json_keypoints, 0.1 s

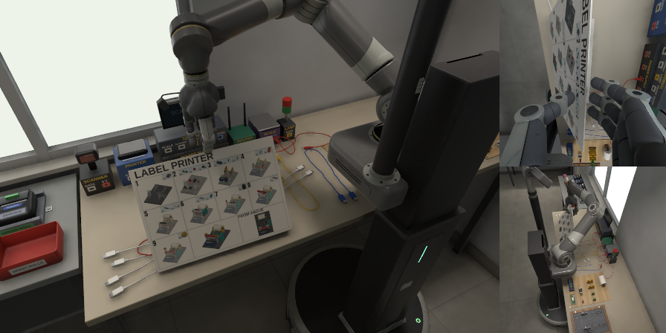R 223 529 314, 0 0 -100, 100 -8 0, 25, tips 0 -26 175, 30 22 178, 0 22 178, -30 21 178. Base. Camera -501 703 816, 72 -30 -63, -40 -91 -2
{"arm": {"points": [222.5, 529.8, 434.1, 200.4, 531.1, 314.0, 245.0, 527.4, 314.1], "thumb": [0.0, -26.2, 175.2], "index": [30.3, 22.2, 178.1], "middle": [0.0, 21.8, 177.7], "ring": [-30.3, 21.3, 177.9]}, "base": [0.0, 0.0, 0.000]}

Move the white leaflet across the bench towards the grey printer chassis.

{"arm": {"points": [221.8, 525.7, 412.9, 201.3, 528.1, 292.9, 242.1, 525.1, 292.8], "thumb": [0.0, -23.2, 176.2], "index": [30.3, 20.5, 178.5], "middle": [0.0, 20.7, 177.8], "ring": [-30.3, 20.2, 177.9]}, "base": [0.1, 0.0, 0.000]}
